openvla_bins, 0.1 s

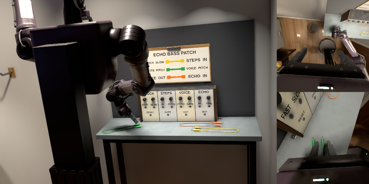R -18 167 1753, 62 73 29, 19 22 -96, 28. L -308 -314 1619, 11 96 24, 96 -3 -28, 110. Base. Camera 640, -10 -96 -24

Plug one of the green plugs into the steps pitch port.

131 135 130 128 128 128 65 128 128 128 128 128 128 255 128 128 128
